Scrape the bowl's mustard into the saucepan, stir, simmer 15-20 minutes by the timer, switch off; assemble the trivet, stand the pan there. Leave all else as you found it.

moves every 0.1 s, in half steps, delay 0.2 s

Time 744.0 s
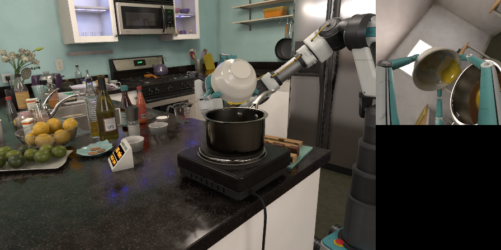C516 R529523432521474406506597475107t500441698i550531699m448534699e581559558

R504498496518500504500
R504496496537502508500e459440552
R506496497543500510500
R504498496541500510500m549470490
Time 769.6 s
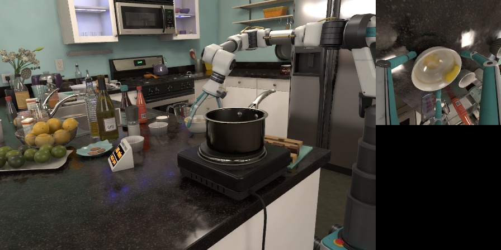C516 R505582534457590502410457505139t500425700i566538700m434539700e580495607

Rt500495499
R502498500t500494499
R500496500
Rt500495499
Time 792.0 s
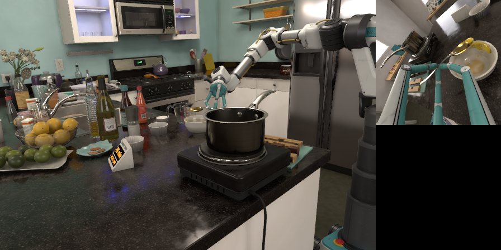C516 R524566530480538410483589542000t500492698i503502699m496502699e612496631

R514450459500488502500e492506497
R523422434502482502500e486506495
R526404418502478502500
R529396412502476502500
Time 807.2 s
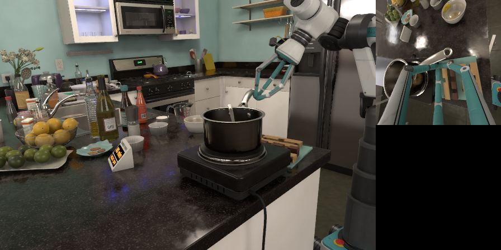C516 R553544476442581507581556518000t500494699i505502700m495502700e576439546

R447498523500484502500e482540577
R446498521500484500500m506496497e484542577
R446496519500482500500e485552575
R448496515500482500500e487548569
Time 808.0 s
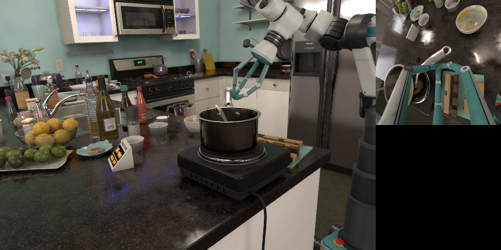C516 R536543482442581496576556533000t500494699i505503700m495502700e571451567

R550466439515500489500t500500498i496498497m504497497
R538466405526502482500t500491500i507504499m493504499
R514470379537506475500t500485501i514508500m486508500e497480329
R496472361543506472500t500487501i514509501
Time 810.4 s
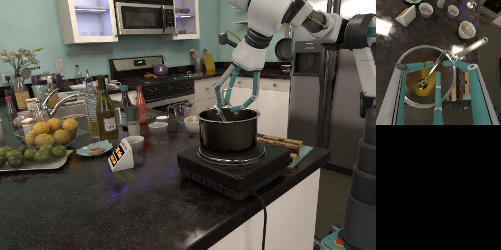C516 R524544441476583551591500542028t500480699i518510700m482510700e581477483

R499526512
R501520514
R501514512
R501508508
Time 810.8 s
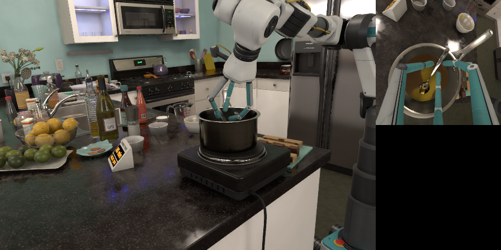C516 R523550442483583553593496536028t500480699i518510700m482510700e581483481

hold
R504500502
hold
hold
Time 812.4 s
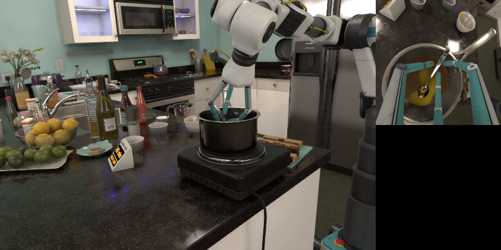C516 R523552443483583553593496536023t500483699i515509700m485509700e580482483

Rt500505500i495497500m505497500
Rt500500499i495497500m505497500
Rt500499499i495496499m500499499
Ri494496499
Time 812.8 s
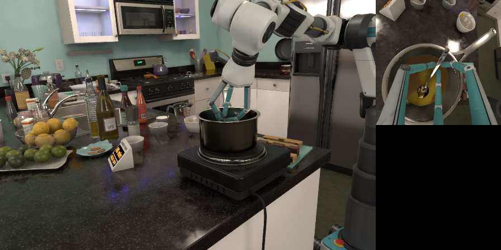C516 R523552443483583553593496536012t500487700i510507700m490506700e580483483

Rt500499500i495496499
Ri495496499
Rt500504499i496497498m505498499
Rt500508498i493495496m510495497
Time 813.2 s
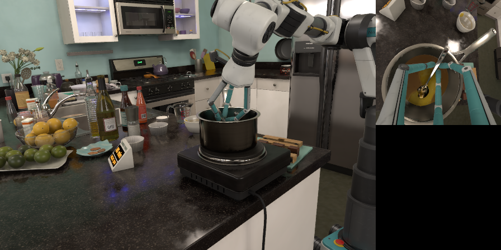C516 R523552443483583553593496536010t500484699i505503700m490506699e580483483

Rt500510497i491494495m512494496
hold
Rt500506498i490496496m510495496
hold
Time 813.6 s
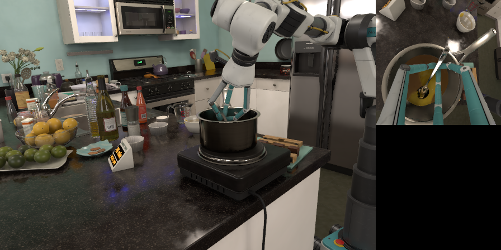C516 R523552443483583553593496536000t500490698i502500698m494503698e580483483

Rt500495502i500501502m502500502
hold
Rm503499501
Rt500503499i495499498m505498497
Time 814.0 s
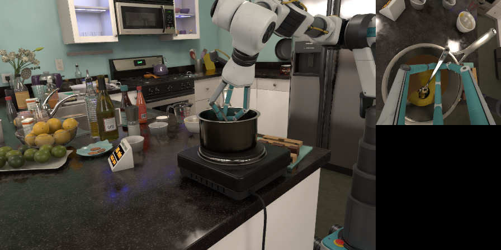C516 R523552443483583553593496536002t500488699i503500699m494503700e580483483

Rt500508497i490496495m510495495
Rt500504500i498501499m504499499
Rt500501500i494499498m506498498
Rt500504499i489496496m511495496
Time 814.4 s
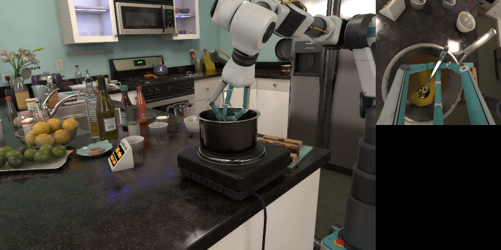C516 R523552443483583553593496536000t500490698i503500699m495502699e580483483

Rt500501501i498501500m503499500
Rt500499501m503499500
Rt500502499i494499498m506498497
Rt500508497i487495495m513493494
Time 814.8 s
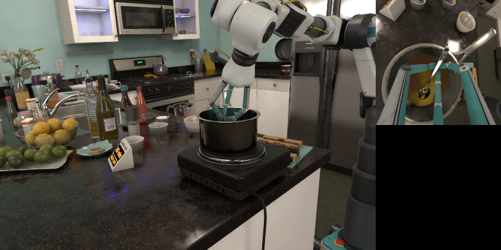C516 R523552443483583553593496536001t500490699i504500700m495502700e580483483

Rt500510497i485493494m515492494
R502498500500498502500
R500496500500494502500t500499500i497500499m502500499
R496496498499486506500t500503499i492498497m507497497
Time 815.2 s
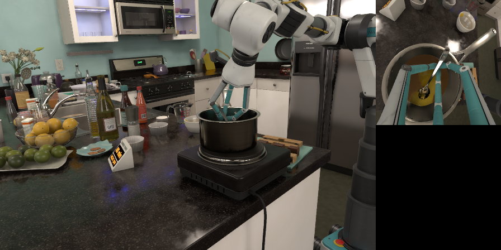C516 R523552443483583553593496536000t500492699i504500700m496502700e580482483

R494496495497478508500t500508497i486494494m513493494
R490496495497470510500i485494494m514493494
R489494493495466510500m514493494
R487496491495464510500
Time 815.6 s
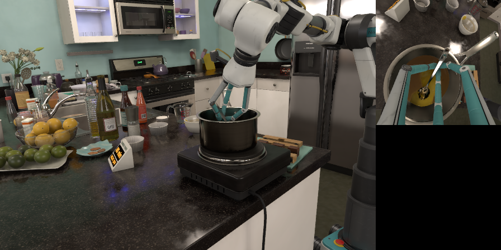C516 R521552443476583551590499543000t500492698i504500700m496502700e578478486

R485496486495464508500
R483496486497464508500
R485496484497464506500
R487496487497468506500
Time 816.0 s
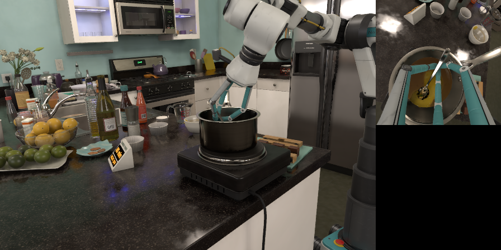C516 R517552441463582543580505560000t500492698i504500700m496502700e575472492

R491496489497474506500
R495496493498482504500t500506498i488495495m512494495
Rt500499499i497501497m503499497
Rt500491501i509507499m491506499
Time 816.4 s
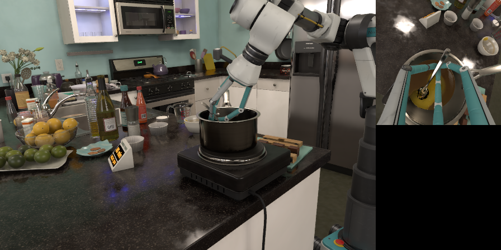C516 R514551438453581535568508573000t500492698i504500700m496502700e574468496

Rt500488501i513510500m487508500
Rm488507501
hold
Ri502501500
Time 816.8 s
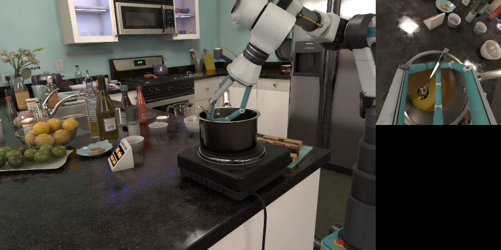C516 R514551438452581533566509575021t500482699i514508699m486508699e574468497

hold
hold
hold
hold
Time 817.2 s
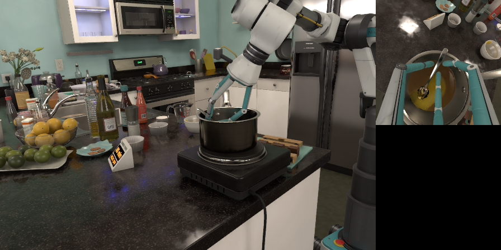C516 R514551438452581533566509575028t500480699i517510699m482510700e574468497

hold
R502498498
hold
hold
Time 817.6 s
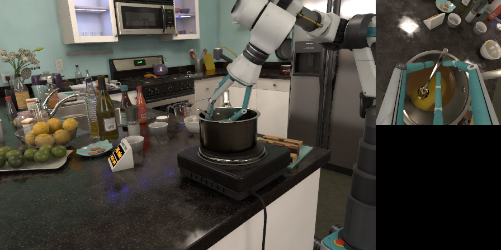C516 R514551438452581533566509575028t500480699i517510699m482510700e574468497

hold
R504498500498496504500t500501500i499499500m501499500
R504498500493492507500t500503499i495497498m505497498e496482518
R506498503487486513500t500501500i499500500m501500500
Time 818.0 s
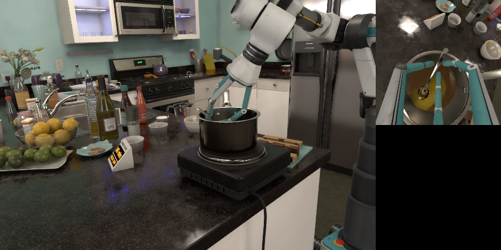C516 R513551438452581533566509575028t500480699i517510699m482510700e574468497

R509498507482480516500t500503499i496498499m504498499
R511500509478476518500t500499501i502501501m498501501
R511502509476472520500e478468578
R511502507476472520500e474484580
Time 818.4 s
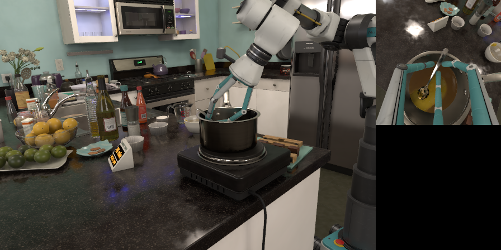C516 R513551437444580523559519579021t500483699i514508699m486508699e572461505

R512502505476472520500e476488576
R510502505476474520500e481490568
R510502505476474520500
R510502505480478516500
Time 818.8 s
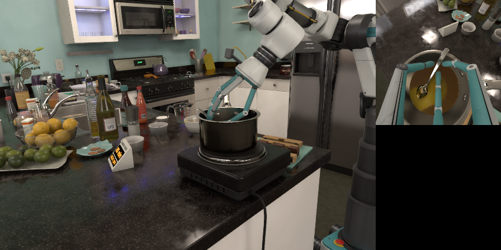C516 R514552438433574503543535583025t500481700i516509699m484509699e569458517

R508502503485484513500
R506500501491490507500
R504500500
hold
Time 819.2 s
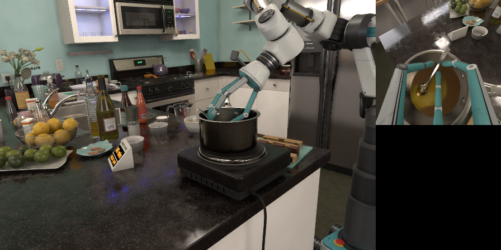C516 R514552437427567487529548583025t500481700i516509699m483509699e568456524

hold
hold
hold
R504496498t500503500i498499500m502499500
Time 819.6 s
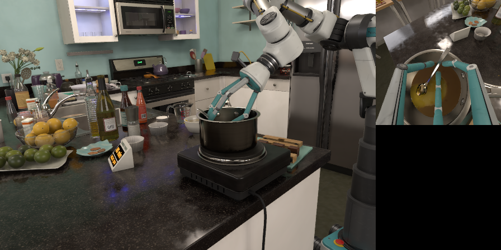C516 R514552437427567485528549583025t500481700i516509699m483509699e568456524

Rt500505500i496498500m504498500
Rt500505500m504498500
Rt500505500i496498500m504498500
Rt500505500i496498500m504498500
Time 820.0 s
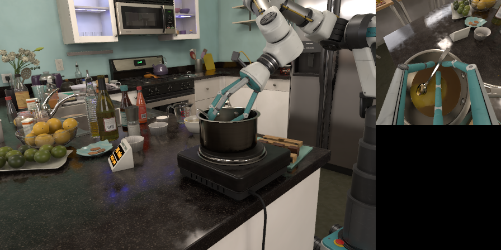C516 R514552437427567485528549583019t500485700i514508699m486508699e568456524

Rt500505500i496498500m504498500
Rt500500499i496497500m504497500
Ri496497500m504497500
Rt500499500i496497500m504497500
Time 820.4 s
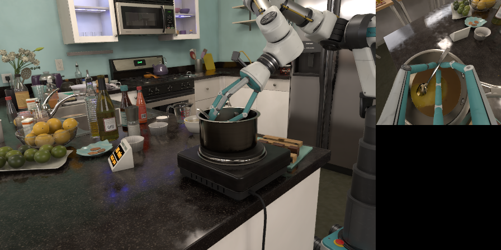C516 R514552437427567485528549583010t500489700i509506700m490506700e568456524

Ri496497500m505497500
Ri499499499m501499499
Rt500507497i491495496m509495496
hold
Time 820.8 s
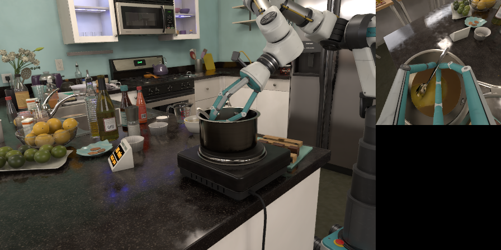C516 R514552437427567485528549583005t500487700i506503700m494504700e568456524

Rt500508497i490494496m510494496
Rt500507498i490494496m510494496
Rt500508498i488494495m512493495
Rt500509497i487493494m513493494
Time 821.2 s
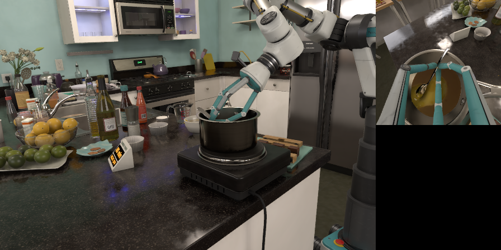C516 R514552437427567485528549583001t500490698i505502699m496502699e568456524

Rt500510497i486492494m514492494
Rt500511496i484492493m515491493
R502496498502500500500t500512495i483491492m517491492
R502492498504500502500t500513495i482490491m518490491
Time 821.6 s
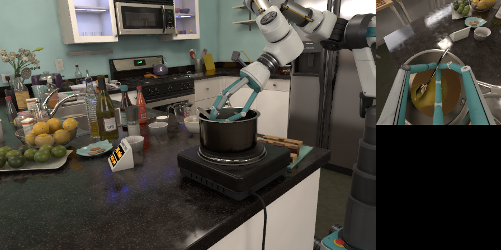C516 R514552437427567485528549583000t500490698i504502699m496502699e568456524

R500486500508500505500t500514495i480489491m519489491
R500478500513498509500t500515495i479489490m520488490
R502470500521498512500t500516494i478488489m522487489
R504464496526498517500t500517494i477487488m523487488
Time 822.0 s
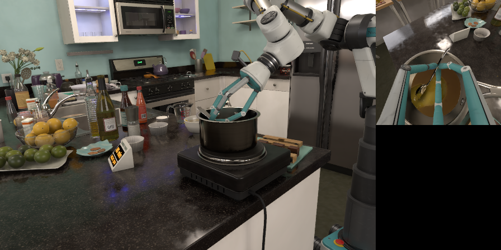C516 R514551437426566487527547584000t500491698i504502699m496502699e568455523

R507462495532496519500t500518493i476486487m524486487e514496457
R509464493536496522500i474486486m525485486e515502453
R511468491538496524500t500519492i473485485m527485485
R513470489538496524500t500520492i472484485m528484485
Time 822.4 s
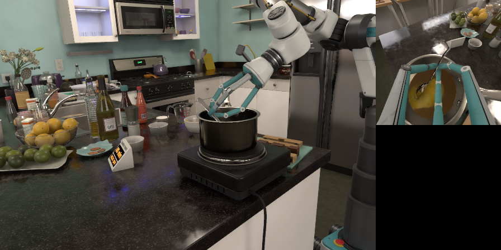C516 R514545438421561495522536591000t500491698i504502699m496502699e571453516

R515472487538496524500t500521491i471484484m529483484
R516472485540496524500t500522491i470483483m530482483
R515476487538496524500t500523490i468482482m531482482e520516442
R515482487538496524500t500524490i468482481m532482481e515524447
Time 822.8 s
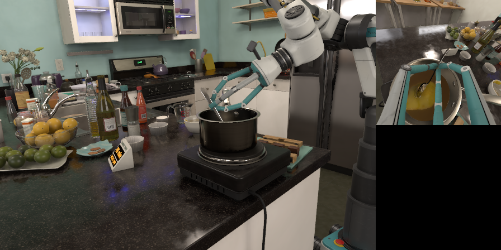C516 R515540437413550504516519597000t500492698i504502699m497502699e576453505

R515486489532498521500
R511490491524498516500
R509492493515498512500
hold
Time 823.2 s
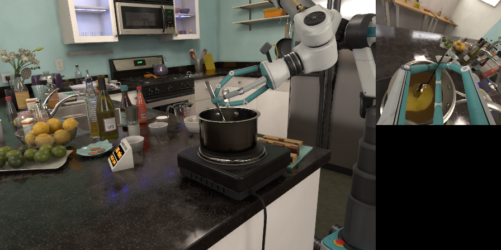C516 R516537435408537511513501599000t500492698i503502698m497502699e579455497

R504496498504500502500
hold
hold
hold
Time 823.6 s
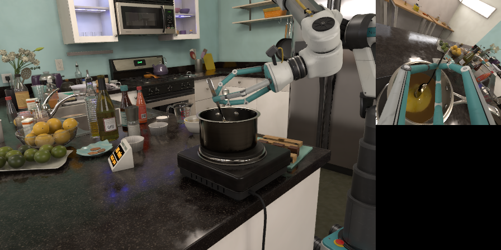C516 R517536435407533513512496599000t500492698i503502698m497502699e580456496

hold
R515504510504496482500
R524510522511492471500
R520508544521492472500
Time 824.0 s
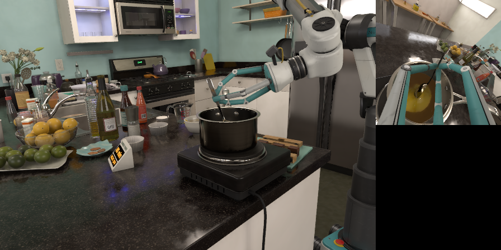C516 R517536435407534513512496599000t500492698i503502698m497502699e580455496

R504504557529494489500
R479498550527496509500e489506513
R459494530522498526500e486528495
R450492499506498537500e490542477
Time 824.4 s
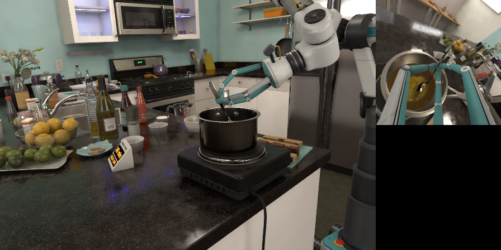C516 R519538442411543514507483598000t500492698i503502698m496502699e578453503

R450492473492498539500
R462492454476496536500
R475492445465496527500
R490496441459496512500
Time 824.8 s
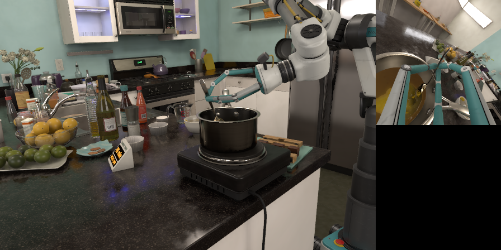C516 R510537442404525514509482598000t500492698i503502698m497502699e577459498

R502500440458496498500
R520502442464496482500
R537504451473496471500
R557502469484496462500
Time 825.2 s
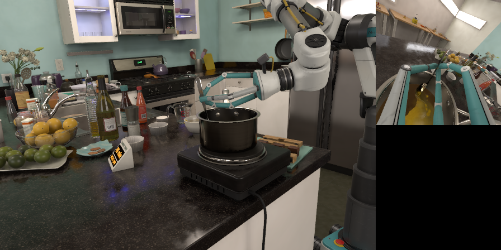C516 R508536432403522507508504600000t500492698i503502698m497502699e576463496

R569502493498496460500
R568502523514496461500
R556502548527496467500
R532500563538498480500
